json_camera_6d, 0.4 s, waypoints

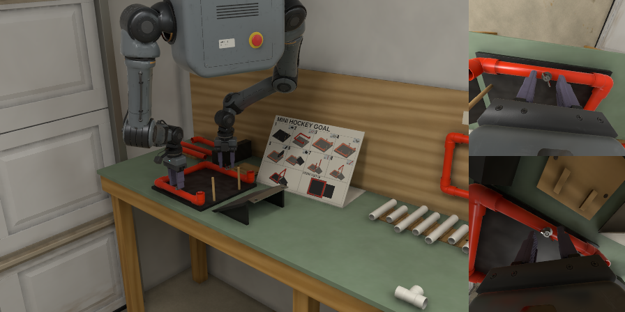R -33 37 2174, 4 93 35, 100 0 -10, 41. L -231 111 1998, 5 93 35, -67 -24 71, 41. Base. Camera 873, -4 -93 -36
{"right": {"position": [-0.033, 0.037, 2.174], "rotation": [0.091, -0.356, 0.930, 0.995, -0.004, -0.098], "gripper": 0.041}, "left": {"position": [-0.231, 0.111, 1.998], "rotation": [-0.745, 0.269, -0.610, -0.666, -0.236, 0.708], "gripper": 0.041}, "base": [0.000, 0.000, 0.000]}

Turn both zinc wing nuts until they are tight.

{"right": {"position": [-0.034, 0.037, 2.175], "rotation": [-0.527, -0.284, 0.801, 0.849, -0.221, 0.480], "gripper": 0.001}, "left": {"position": [-0.231, 0.110, 1.999], "rotation": [-0.191, 0.365, -0.911, -0.981, -0.030, 0.193], "gripper": 0.001}, "base": [0.000, 0.000, 0.000]}
